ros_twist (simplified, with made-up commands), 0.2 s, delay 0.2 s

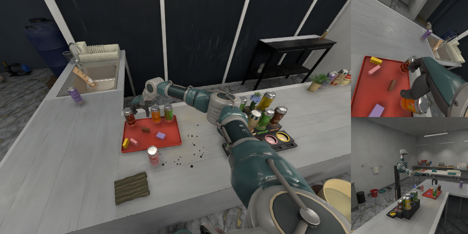R 703 -126 174, -1 0 -100, 74 68 0, 63, tips 15 8 125, 23 86 125, 7 86 125, -10 40 66, -21 39 60. Base. Head -28 46. Camera 127 -41 717, 61 -32 -72, -47 -88 0

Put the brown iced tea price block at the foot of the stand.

twist: {linear: {x: 0.002, y: 0.002, z: -0.142}, angular: {x: -0.01, y: -0.01, z: 0.08}}
gripper: {position: 0.063}
thumb: {thumb_x: 0.000, thumb_y: 0.000, thumb_z: 0.000}
index: {index_x: 0.000, index_y: 0.000, index_z: 0.000}
middle: {middle_x: 0.000, middle_y: 0.000, middle_z: 0.000}
ring: {ring_x: 0.000, ring_y: 0.000, ring_z: 0.000}
little: {little_x: 0.000, little_y: 0.000, little_z: 0.000}
cmd_vel: {linear: {x: 0.000, y: 0.000}, angular: {z: 0.00}}
head: {pan: 0.00, tilt: 0.00}
